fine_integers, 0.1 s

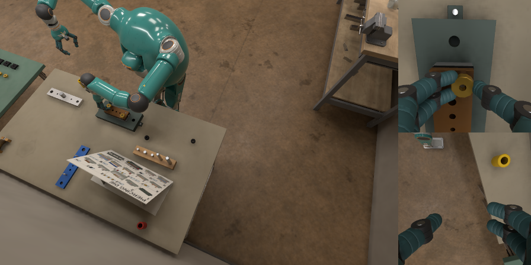R 294 -372 1068, 1 0 -100, 100 0 1, 53, tips 0 -36 145, 12 34 146, -12 34 146. L 411 2 936, 0 -1 -100, -97 -23 0, 16, tips 0 17 145, 12 -16 146, -12 -17 146. Base. Camera 579 846 1983, -31 -26 -92, -61 79 -2
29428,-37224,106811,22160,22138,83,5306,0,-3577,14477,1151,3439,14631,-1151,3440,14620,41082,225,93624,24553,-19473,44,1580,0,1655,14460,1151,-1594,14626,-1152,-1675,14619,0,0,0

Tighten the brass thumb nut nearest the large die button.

29392,-37203,106828,22158,22134,84,5322,0,-3568,14474,1151,3549,14634,-1151,3549,14623,41031,325,93724,22708,-21606,27,86,0,-857,13165,1151,407,13735,-1151,356,13739,-11,-2,0
